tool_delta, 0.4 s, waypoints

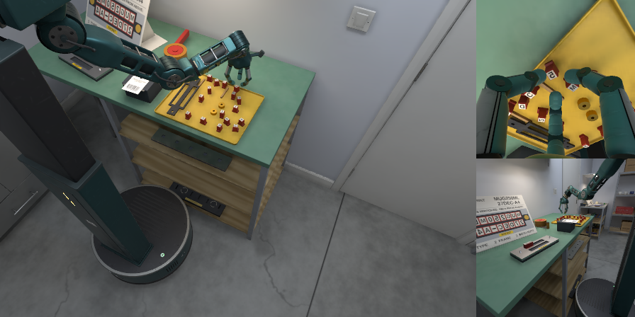R 43 866 996, -1 100 0, -20 0 -98, 29, tips 0 -23 153, 19 11 152, -20 12 153. Base. Camera 1836, 4 82 56, 100 -5 0

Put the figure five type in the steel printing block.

R499499536500500501500t500500499i500500500m500500500 B500500500
